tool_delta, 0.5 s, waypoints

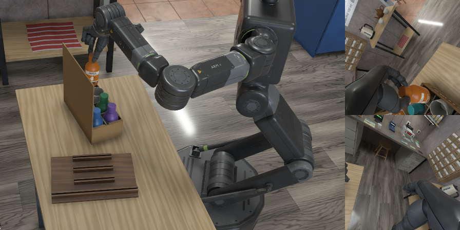R -68 735 1470, 0 100 0, -99 0 14, 96, tips 15 -12 123, 21 106 124, 4 106 125, -13 107 122, -28 104 102. L -128 926 1239, -22 96 -16, 21 -11 -97, 20, tips 15 -28 124, 24 -63 125, 6 -63 125, -10 -42 56, -21 -41 51. Base. Camera 1117, 10 68 73, 99 -14 0

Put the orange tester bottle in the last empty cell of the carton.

R500500500 L503500515499496501485t500484496i499509497m500508497r500500500l500499499 B500500500
